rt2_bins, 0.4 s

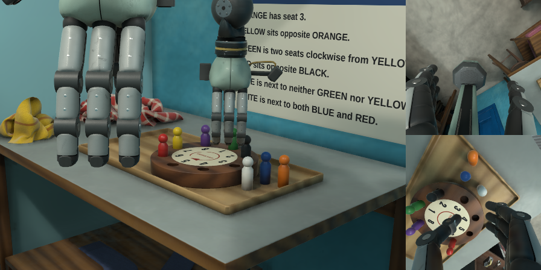R 361 -563 113, 1 0 -100, 4 100 0, 45, tips 0 -32 145, 23 31 147, 0 31 146, -23 31 147. L 484 -30 253, 0 0 -100, 0 -100 0, 126, tips 0 76 145, 23 -74 147, 0 -74 147, -23 -74 147. Camera 404 419 359, 1 -97 -25, -100 -1 1

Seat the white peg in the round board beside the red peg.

0 102 145 117 128 128 76 162 128 128 128 128 128 128 128 128 128 128 128 128 128 128 128 128 128 128 0 128 128 128 128 128 128 128 128 128 128 128 128
